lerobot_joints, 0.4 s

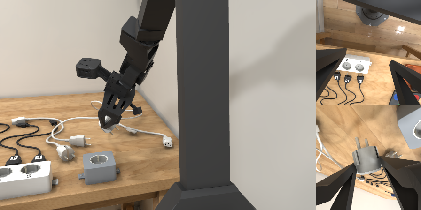R joints 1 14 109 38 35 -100, 530 -390 106, 43 36 -83, -89 35 -31, 36. L joints 64 39 38 2 104 65, 285 -3 220, -3 0 -100, -1 100 0, 66. Camera -122 -383 369, 92 -20 -33, -20 -98 2
{"right_j1.pos": 0.9, "right_j2.pos": 13.9, "right_j3.pos": 109.0, "right_j4.pos": 38.0, "right_j5.pos": 35.4, "right_j6.pos": -99.8, "right_grip.pos": 54, "left_j1.pos": 63.9, "left_j2.pos": 39.2, "left_j3.pos": 37.6, "left_j4.pos": 1.7, "left_j5.pos": 104.3, "left_j6.pos": 64.6, "left_grip.pos": 100}

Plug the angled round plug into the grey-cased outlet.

{"right_j1.pos": -4.1, "right_j2.pos": 11.7, "right_j3.pos": 117.4, "right_j4.pos": 62.9, "right_j5.pos": 42.4, "right_j6.pos": -118.6, "right_grip.pos": 47, "left_j1.pos": 63.9, "left_j2.pos": 39.2, "left_j3.pos": 37.6, "left_j4.pos": 1.7, "left_j5.pos": 104.3, "left_j6.pos": 64.6, "left_grip.pos": 100}
